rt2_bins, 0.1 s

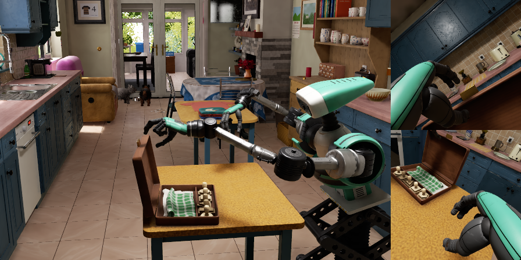R 450 -307 223, 4 40 -91, 95 28 16, 47, tips 15 16 125, 24 77 126, 6 77 125, -10 40 66, -21 39 59. L 836 39 291, 78 -9 -62, -62 6 -78, 53, tips 15 -13 125, 23 -80 126, 6 -81 125, -10 -40 66, -21 -39 60. Base. Camera 881 1632 714, -13 -96 -24, -99 13 0

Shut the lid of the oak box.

0 128 128 128 128 128 128 133 128 128 128 128 128 128 128 128 128 128 128 128 128 128 128 137 126 123 128 128 128 115 128 128 128 128 128 128 128 128 128 128 128 128 128 128 128 128 128 128
